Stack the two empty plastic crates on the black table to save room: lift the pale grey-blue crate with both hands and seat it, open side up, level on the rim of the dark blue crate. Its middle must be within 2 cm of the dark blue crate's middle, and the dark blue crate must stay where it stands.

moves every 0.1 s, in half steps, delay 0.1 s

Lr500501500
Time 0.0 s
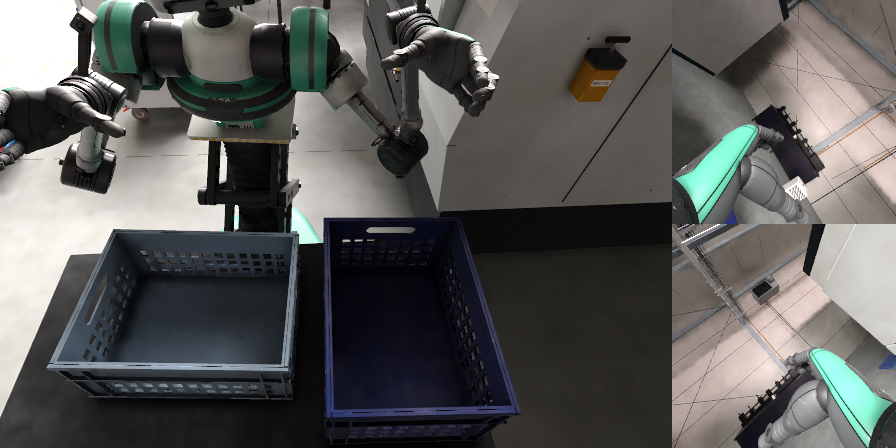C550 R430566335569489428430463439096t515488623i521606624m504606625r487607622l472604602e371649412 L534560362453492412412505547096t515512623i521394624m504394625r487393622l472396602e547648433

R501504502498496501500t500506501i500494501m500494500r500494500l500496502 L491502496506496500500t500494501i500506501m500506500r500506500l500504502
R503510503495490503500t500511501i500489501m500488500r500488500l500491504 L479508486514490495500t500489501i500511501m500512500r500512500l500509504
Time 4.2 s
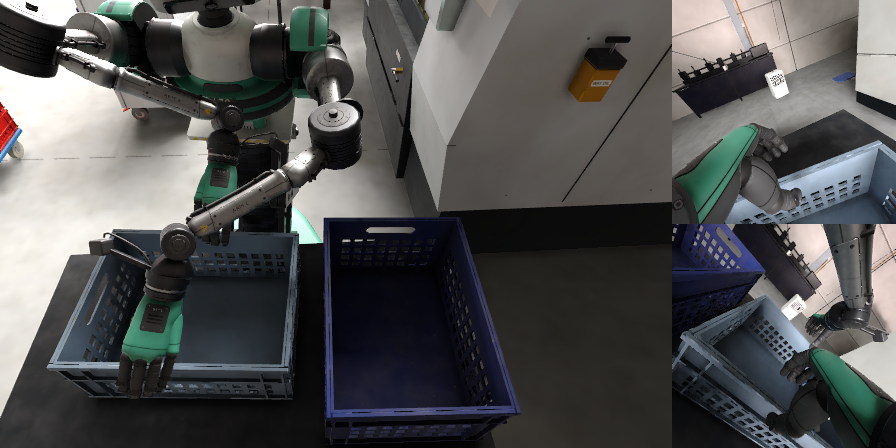C550 R448662379483597482504483402055t515512624i521582625m504582625r488583622l473584609e381575406 L426662307467593483494516599055t515488624i521418625m504418626r488417622l473416609e505611396

R499552498i500495500m500495500r500495500l500494500e499564473 L499552502t500495500i500505500m500505500r500505500l500506500
R502544494500500500500t500504500i500495500m500496500r500495500l500494500e497558481 L498542506t500496500i500505500m500506500r500505500l500506500
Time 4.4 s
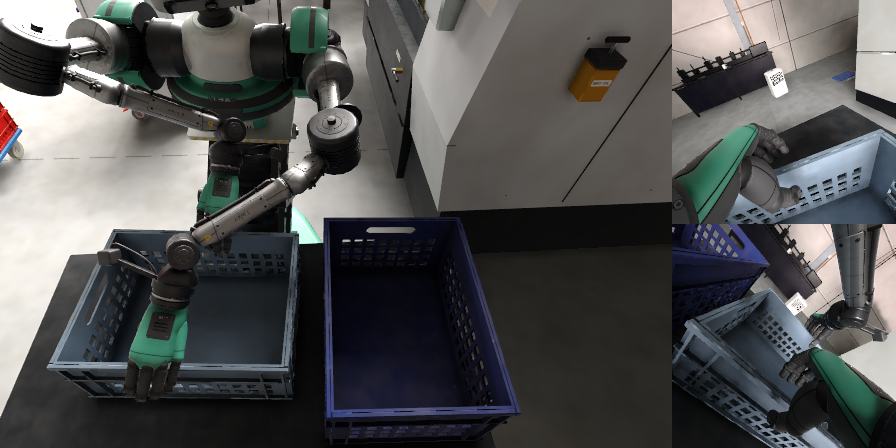C550 R448668379483597483503483401047t515515625i521578625m504577625r488579622l473579609e381582404 L426668308466592483494516598048t515484625i521422625m504422626r488421622l473421609e505614396

R500536494t500504500i500495500m500496500r500495500l500494500e490550485 L499538510t500496500i500505500m500506500r500505500l500506500
R500522494t500504500i500495500m500495500r500495500l500495500e490536491 L500522506t500496500i500505500m500506500r500505500l500505500
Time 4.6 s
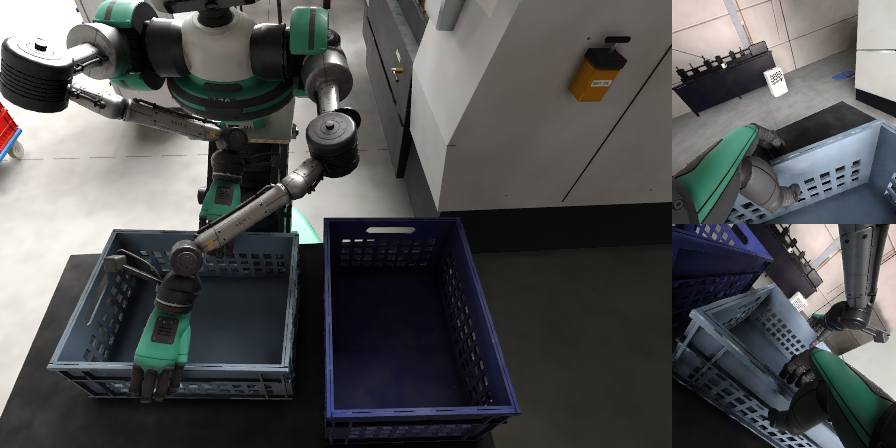C550 R448673379483597483503483401043t515517625i521575625m504575625r488576622l473576609e381588401 L426673308466592483494516598042t515482625i521425625m504425626r488424622l473424609e504617396

R499514496t500504500i500495500m500496500r500495500l500495500e495524495 L501514504t500496500i500505500m500506500r500505500l500505500
Rt500504500i500496500m500496500r500495500l500495500 Lt500496500i500504500m500506500r500505500l500505500
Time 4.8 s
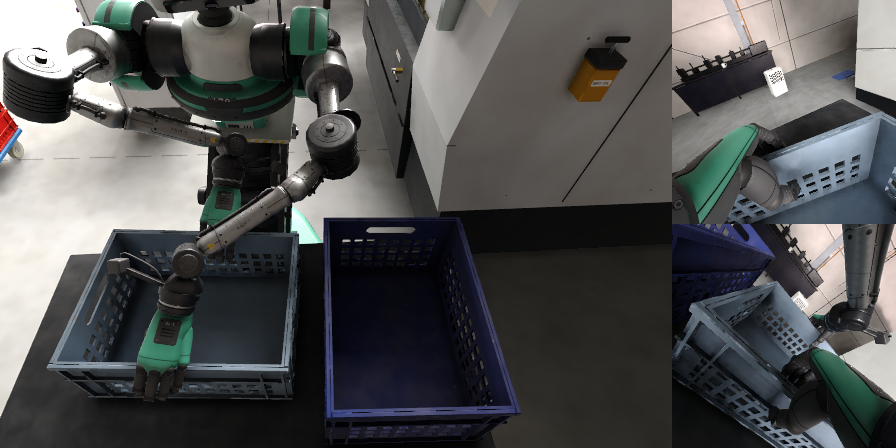C550 R448675378483597483503483401039t515519625i521573625m504573625r488574622l473573609e380592400 L426675309466592483494516598038t515481625i521427625m504428626r488426622l473427609e504618397

Rt500505500i500496500m500496500r500495500l500495500 Lt500495500i500504500m500506500r500505500l500505500
Rt500505500i500496500m500496500r500495500l500495500 Lt500495500i500504500m500506500r500505500l500499500
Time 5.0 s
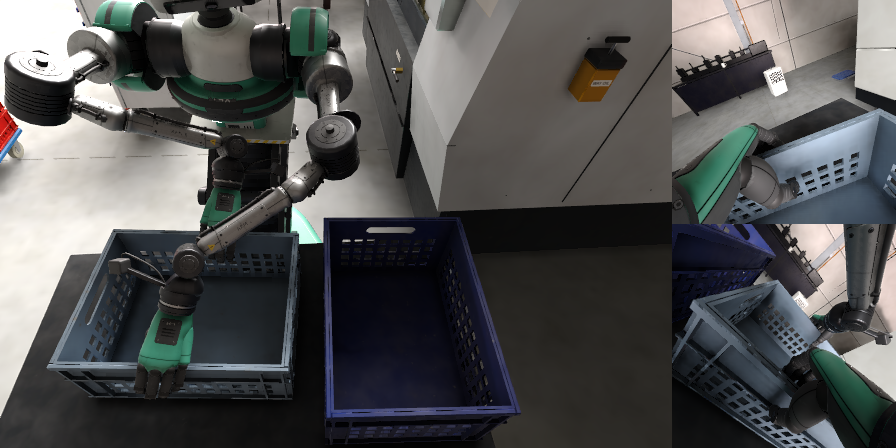C550 R448676378483597483503483401033t515522625i521569625m504570625r488570622l473569609e380594400 L426675309466592483494516598031t515478625i521431625m504432626r488430622l473431609e505618397

Rt500505500i500496500m500496500r500495500l500495500 Lt499495500i500504500m500506500r500505500l500498500
Rt500505500i500495500m500496500r500495500l500495500 Lt499495500i500504500m500506500r500505500
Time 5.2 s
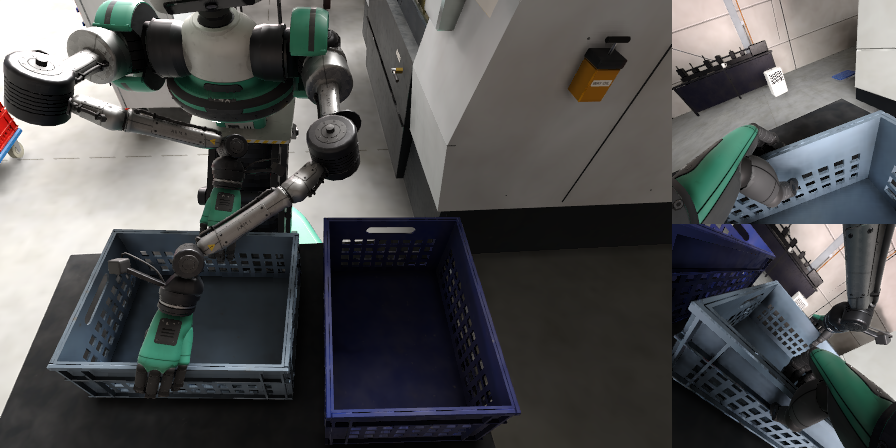C550 R448675378483597483503483402027t515525625i521567625m504567625r488567622l473566609e380593400 L426675309466592482494516598025t516475625i521433625m504436626r488433622l473431609e505618397

Rt500505500i500495500m500496500r500495500l500495500 Lt500495500i500505500m500506500r500505500
Rt500500499i500495500m500496500r500495500l500495500 Lt500495500i500505500m500506500r500505500
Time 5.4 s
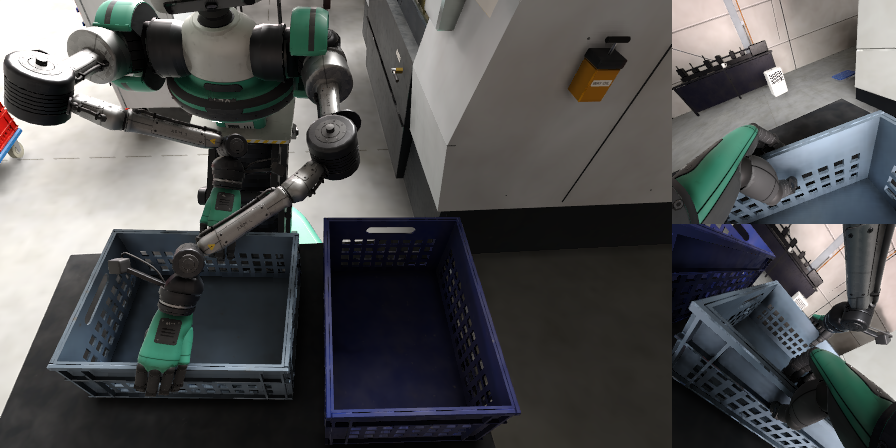C550 R448675378483597483503483402023t515527625i521564625m504565625r488564622l472563609e380593400 L426675309466592482494516598019t515472625i521435625m504440626r488436622l472430609e505618397

Rt500500499i500495500m500496500r500494500l500495500 Lt500495500i500505500m500506500r500505500
Ri500495500m500496500r500494500l500495500 Lt500495500i500505500m500506499r500505500
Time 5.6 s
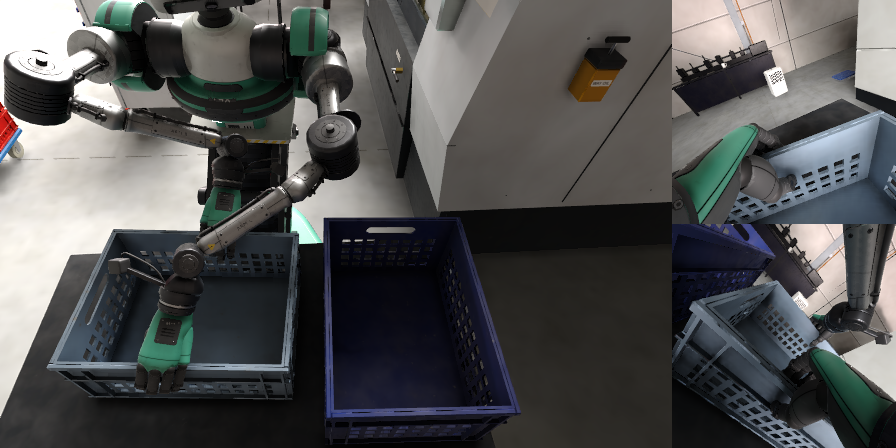C550 R448675378483597483503483401021t515527625i521562625m504563625r488562622l472561609e380593400 L426675309466592482494516598014t515470625i521438625m504442626r488439622l472430609e505618397

Ri500495500m500496500r500494500l500495500 Lt500495500i500505500m500505499r500505500
Ri500495500m500496500r500494500l500495500 Lt500500499i500505500r500505500
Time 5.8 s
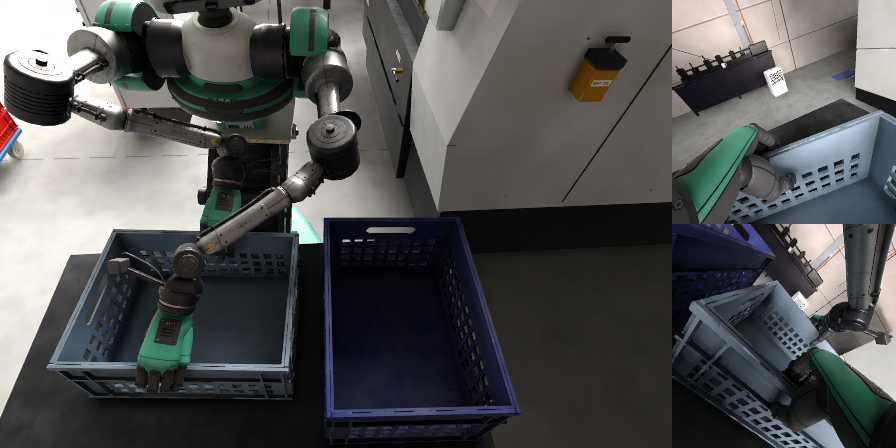C550 R448675378483597483503483401018t515526624i521558625m504560625r488557622l472557609e380593400 L426675309466592483494516598008t515467625i521442625m504447625r488442622l472430609e505618397

Ri500495500m500496500r500495500 Li500505500m500502500r500505500
Ri500495500m500495500 Li500505500r500504500
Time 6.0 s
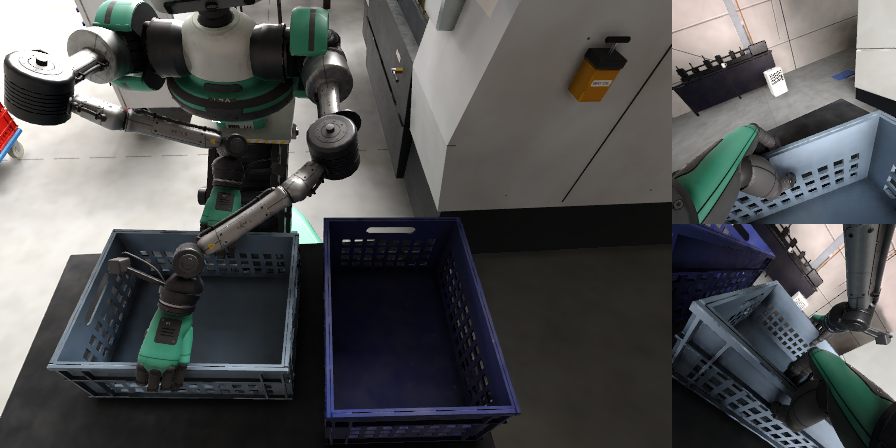C550 R448675378483597483503483402015t515526624i521555626m504558625r488554622l472554609e380593400 L426675309466592483494516598006t515467625i521445626m504448625r488445622l472430609e505618397

Ri500496500m500495500 Lt501489497i500504498m500502499r500506500
Rm500495500 Lt503474491i499510495m500505497l500501500
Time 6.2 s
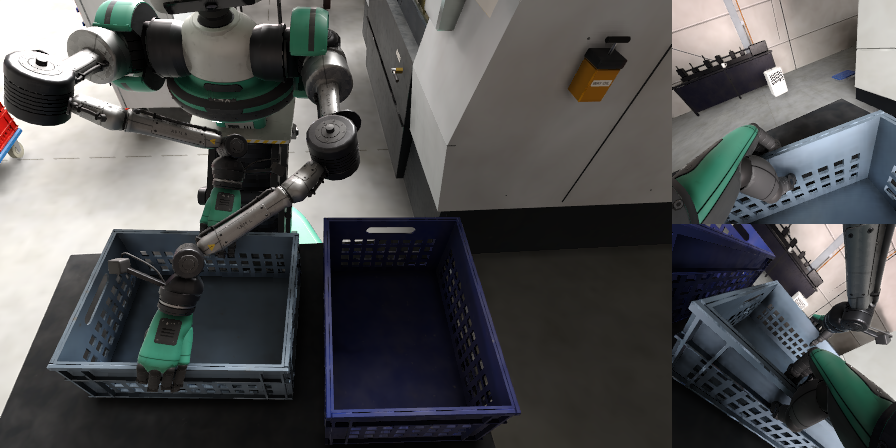C550 R448675378483597483503483401013t515526624i521552626m504555625r488552622l472553609e380593400 L426675309466592483494516598005t515468624i521447626m504449625r488448622l472429609e505618397

Rt501508499i500497498m500500499r500496500l500497500 Lt505462482i499516491m501509495r501506497l500502500
Rt502521495i499490496m500498498 Lt506460479i499516491m501510494r501508496
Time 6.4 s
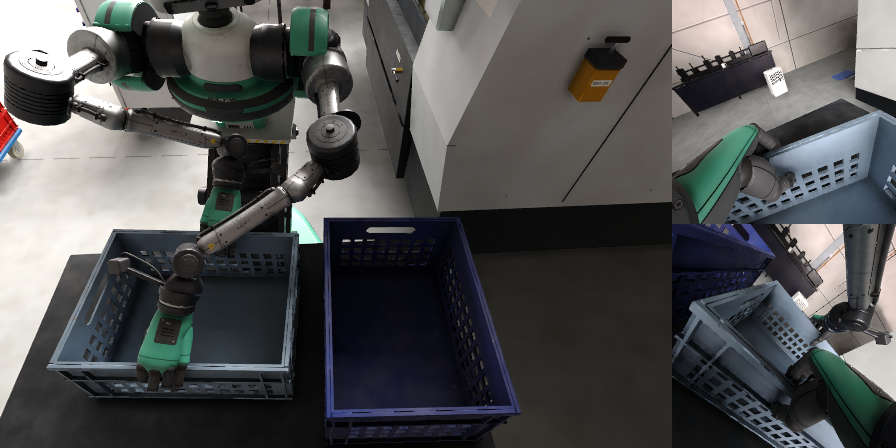C550 R448675378483597483503483402010t515526624i521551626m504552625r488551622l472553609e380593400 L426675309466592483494516598000t515465624i520450624m504450625r487449623l472430609e505618397

Rt504534487i498484492m500495496 Li500517491m501511493l500502500
Rt505539481i498483490m500492495 Li501517491l500502500
